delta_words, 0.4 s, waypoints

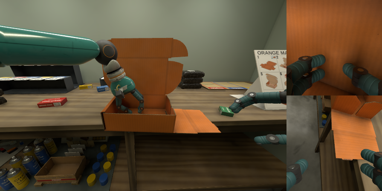R 287 165 213, -65 69 31, 5 -37 93, 77, tips 0 -47 146, 12 47 147, -12 47 147. L -38 210 349, 34 94 11, -94 34 -1, 25, tips 0 21 145, 12 -21 147, -12 -21 147. Base. Head -2 23. Camera 1056, 0 38 92, 100 0 0

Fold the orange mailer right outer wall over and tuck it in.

R left 1 down 93 near 9 tipnear 1 tipleft 1 open 1t500500500i500500500 L down 16 away 1 tipaway 0 open 16t500516504i500500500m500500500 B500500500
